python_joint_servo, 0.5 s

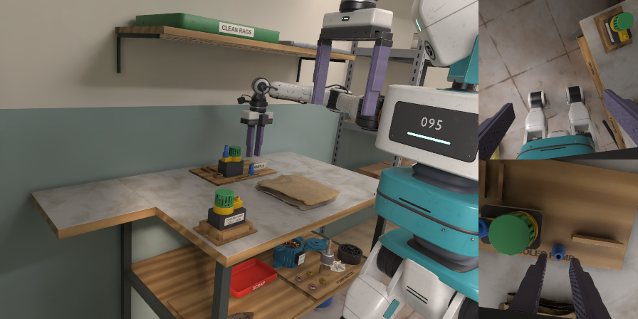R joints 90 118 -85 96 -89 95 -127, 192 -652 94, 1 1 -100, -97 -26 -1, 33. L joints 140 -1 -100 68 140 -100 69, 369 -51 371, 0 0 -100, 0 -100 0, 128. Torso joints 302. Base. Camera 862 453 431, -47 -84 -27, -88 46 9
right.servo_j([1.575, 2.065, -1.490, 1.684, -1.555, 1.651, -2.211])
right.gripper.move(0.033)
left.servo_j([2.449, -0.013, -1.749, 1.185, 2.452, -1.746, 1.198])
left.gripper.move(0.128)
torso.move(0.302)
base.move(0.000, 0.000, 0.000)

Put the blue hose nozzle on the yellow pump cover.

right.servo_j([1.567, 2.069, -1.535, 1.692, -1.560, 1.598, -2.207])
left.servo_j([2.449, -0.014, -1.749, 1.184, 2.452, -1.747, 1.197])
